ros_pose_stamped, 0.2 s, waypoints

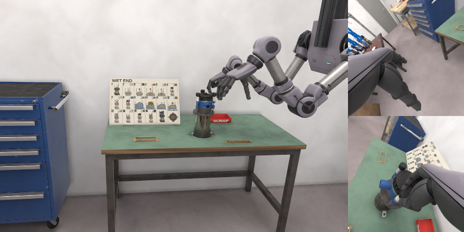R 530 -322 287, 0 1 -100, 94 -34 0, 19, tips 15 30 124, 22 64 125, 5 64 125, -12 42 56, -27 39 53. L 590 286 412, 0 0 -100, -100 0 0, 96, tips 15 12 123, 26 -105 124, 5 -106 125, -16 -106 122, -40 -102 103. Base. Camera 900 1314 653, -7 -95 -30, -100 6 4
right_pose: {position: {x: 0.5296, y: -0.3221, z: 0.2865}, orientation: {x: -0.818, y: -0.575, z: -0.005, w: 0.003}}
right_gripper: {position: 0.0193}
right_thumb: {thumb_x: 0.0147, thumb_y: 0.0296, thumb_z: 0.1244}
right_index: {index_x: 0.0219, index_y: 0.0636, index_z: 0.1251}
right_middle: {middle_x: 0.0050, middle_y: 0.0642, middle_z: 0.1252}
right_ring: {ring_x: -0.0116, ring_y: 0.0415, ring_z: 0.0565}
right_little: {little_x: -0.0274, little_y: 0.0385, little_z: 0.0526}
left_pose: {position: {x: 0.5896, y: 0.2858, z: 0.4124}, orientation: {x: -0.707, y: 0.707, z: 0.000, w: 0.000}}
left_gripper: {position: 0.0960}
left_thumb: {thumb_x: 0.0150, thumb_y: 0.0120, thumb_z: 0.1231}
left_index: {index_x: 0.0259, index_y: -0.1055, index_z: 0.1244}
left_middle: {middle_x: 0.0050, middle_y: -0.1062, middle_z: 0.1253}
left_ring: {ring_x: -0.0161, ring_y: -0.1063, ring_z: 0.1217}
left_little: {little_x: -0.0397, little_y: -0.1020, little_z: 0.1032}
base: {forward: 0.0000, left: 0.0000, turn_left: 0.000}

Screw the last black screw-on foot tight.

right_pose: {position: {x: 0.5301, y: -0.3224, z: 0.2865}, orientation: {x: -0.927, y: -0.375, z: 0.002, w: -0.002}}
right_gripper: {position: 0.0045}
right_thumb: {thumb_x: 0.0162, thumb_y: 0.0391, thumb_z: 0.1214}
right_index: {index_x: 0.0220, index_y: 0.0598, index_z: 0.1237}
right_middle: {middle_x: 0.0050, middle_y: 0.0598, middle_z: 0.1236}
right_ring: {ring_x: -0.0116, ring_y: 0.0420, ring_z: 0.0561}
right_little: {little_x: -0.0272, little_y: 0.0390, little_z: 0.0517}
left_pose: {position: {x: 0.5898, y: 0.2851, z: 0.4124}, orientation: {x: -0.707, y: 0.707, z: 0.000, w: 0.000}}
left_index: {index_x: 0.0259, index_y: -0.1054, index_z: 0.1244}
base: {forward: -0.0001, left: 0.0001, turn_left: 0.000}
